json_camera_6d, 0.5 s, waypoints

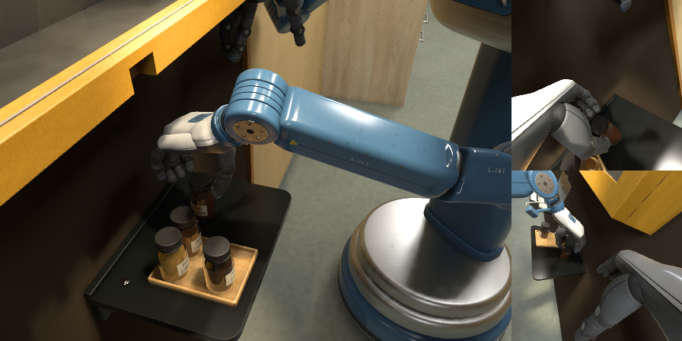R 27 -275 890, 2 78 62, -89 29 -34, 136, tips 21 -15 175, 30 148 177, 6 149 178, -18 150 173, -40 147 146. L -107 15 794, -11 72 69, 77 50 -40, 63, tips 21 -24 176, 30 -109 178, 5 -109 178, -18 -110 173, -39 -113 155. Camera 598, -2 -79 -62
{"right": {"position": [0.027, -0.275, 0.890], "rotation": [0.449, 0.546, -0.707, -0.893, 0.293, -0.340], "gripper": 0.136, "thumb": [0.021, -0.015, 0.175], "index": [0.030, 0.148, 0.177], "middle": [0.006, 0.149, 0.178], "ring": [-0.018, 0.150, 0.173], "little": [-0.040, 0.147, 0.146]}, "left": {"position": [-0.107, 0.015, 0.794], "rotation": [0.630, -0.486, 0.605, 0.769, 0.501, -0.399], "gripper": 0.063, "thumb": [0.021, -0.024, 0.176], "index": [0.030, -0.109, 0.178], "middle": [0.005, -0.109, 0.178], "ring": [-0.018, -0.110, 0.173], "little": [-0.039, -0.113, 0.155]}}

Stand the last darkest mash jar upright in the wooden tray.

{"right": {"position": [0.027, -0.275, 0.890], "rotation": [0.449, 0.548, -0.706, -0.893, 0.293, -0.340], "gripper": 0.136, "thumb": [0.021, -0.015, 0.175], "index": [0.030, 0.148, 0.177], "middle": [0.006, 0.149, 0.178], "ring": [-0.018, 0.150, 0.173], "little": [-0.040, 0.147, 0.146]}, "left": {"position": [-0.106, 0.022, 0.800], "rotation": [0.627, -0.487, 0.608, 0.772, 0.494, -0.401], "gripper": 0.063, "thumb": [0.021, -0.024, 0.176], "index": [0.030, -0.109, 0.178], "middle": [0.005, -0.109, 0.178], "ring": [-0.018, -0.110, 0.173], "little": [-0.039, -0.113, 0.155]}}
